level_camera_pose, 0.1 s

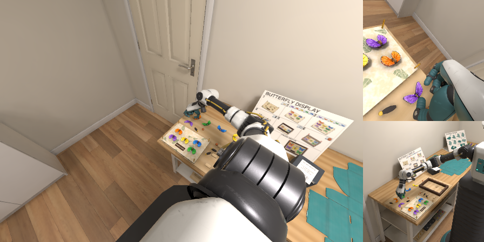R 71 647 593, 5 100 -3, -95 5 32, 15, tips 17 26 106, 17 68 108, 6 44 74, -10 40 66, -21 39 59. Base. Head -46 49. Camera 739, 0 75 66, 100 0 0
R518662398505600497405505532015t500500500i500500500m500500500r500500500l500500500 B500500500 E500500

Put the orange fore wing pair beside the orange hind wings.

R522662405504600498415504553014r500500499l501500499
